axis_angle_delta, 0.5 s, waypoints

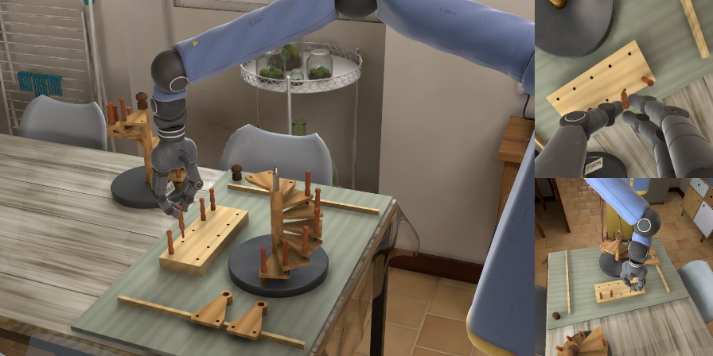R 931 51 890, 1 0 -100, 34 94 0, 1, tips 0 -12 177, 15 15 179, -15 8 177. Base. Camera -166 1087 1735, 55 -69 -46, -79 -61 -3

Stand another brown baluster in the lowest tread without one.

position: -6.5 -8.3 13.0; rotation: 0.00 0.01 1.00 31.8; gripper: 0.0; thumb: 0.0 0.4 -0.2; index: 0.0 -0.4 -0.2; middle: 0.0 0.1 0.1
base: 0.0 0.0 0.0
